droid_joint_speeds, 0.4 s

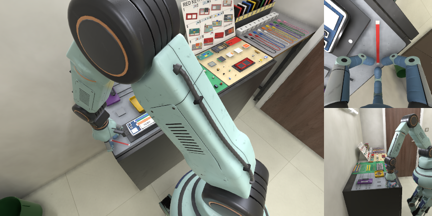R joints -26 29 117 -4 29 -71, 380 191 0, -1 0 -100, -17 99 0, 18, tips 0 -17 132, 15 9 133, -15 8 132. Torso joints 304. Camera 29 169 644, 47 -33 -82, -57 -82 0

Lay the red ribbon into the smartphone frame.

[0.00, 0.00, 0.00, 0.00, 0.00, 0.00, 0.97, 0.000, 0.019, -0.001, -0.015, -0.010, -0.001, 0.015, -0.008, -0.001, 0.000]
